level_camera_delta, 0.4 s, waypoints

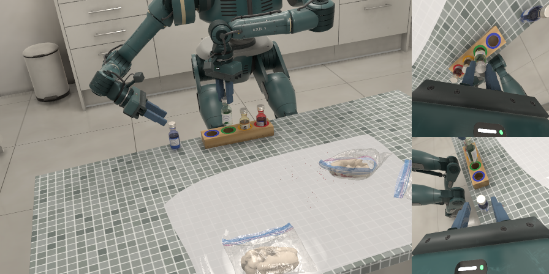R -205 631 1294, 75 66 7, 9 0 -100, 47. L -5 599 1318, -1 100 0, -74 -1 67, 23. Base. Camera 745, -5 48 87, 99 11 0

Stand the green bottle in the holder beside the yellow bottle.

R521522500500500501500 L501522501500499500477 B500500500
